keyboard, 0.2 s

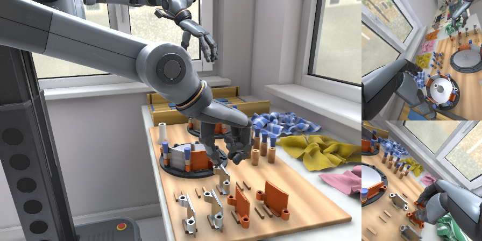R 78 236 438, 7 100 3, 94 -7 33, 19, tips 17 29 124, 25 65 125, 6 65 124, -13 40 67. L 51 93 923, 1 100 0, -81 1 59, 96, tips 17 13 122, 29 -106 123, 6 -107 125, -18 -107 121. Base. Camera 368, -1 34 94, 100 4 0

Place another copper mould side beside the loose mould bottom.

R> d21 f13 s26 e6 x1
